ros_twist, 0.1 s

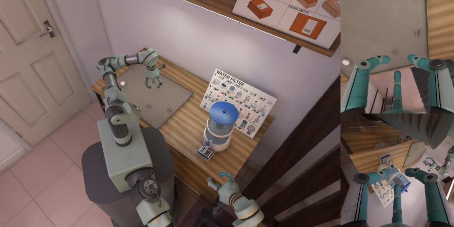R 354 -249 299, -1 77 -64, -1 64 77, 40, tips 0 -28 147, 24 14 147, -24 14 147. L 294 489 208, 1 0 -100, 69 -72 1, 42, tips 0 34 146, 23 -13 145, -23 -13 145. Base. Camera 57 -494 1268, 20 55 -81, 94 -35 -2

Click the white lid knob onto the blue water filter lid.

right_twist: {linear: {x: 0.000, y: 0.000, z: 0.000}, angular: {x: 0.00, y: 0.00, z: 0.00}}
right_gripper: {position: 0.040}
right_thumb: {thumb_x: 0.000, thumb_y: 0.000, thumb_z: 0.000}
right_index: {index_x: 0.000, index_y: 0.000, index_z: 0.000}
right_middle: {middle_x: 0.000, middle_y: 0.000, middle_z: 0.000}
left_twist: {linear: {x: -0.125, y: 0.187, z: -0.083}, angular: {x: 0.00, y: 0.00, z: 0.00}}
left_gripper: {position: 0.029}
left_thumb: {thumb_x: 0.000, thumb_y: -0.040, thumb_z: -0.016}
left_index: {index_x: -0.055, index_y: 0.025, index_z: -0.029}
left_middle: {middle_x: 0.052, middle_y: 0.033, middle_z: -0.029}
cmd_vel: {linear: {x: 0.000, y: 0.000}, angular: {z: 0.00}}
